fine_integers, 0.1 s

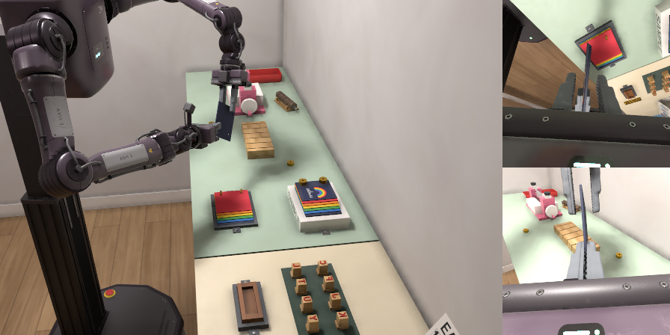R 425 100 238, 42 89 -18, 90 -40 15, 2. L 455 178 266, -6 -46 -89, 90 -40 15, 28. Base. Camera 620 -1291 913, -5 86 -51, 100 5 -2
42530,10044,23788,-16422,-12145,-14974,174,45481,17801,26600,23205,14526,-4275,2770,0,0,0

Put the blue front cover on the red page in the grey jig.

42451,9837,23458,-16406,-12132,-14993,0,45520,18008,27015,23227,14509,-4263,2770,7,6,-2
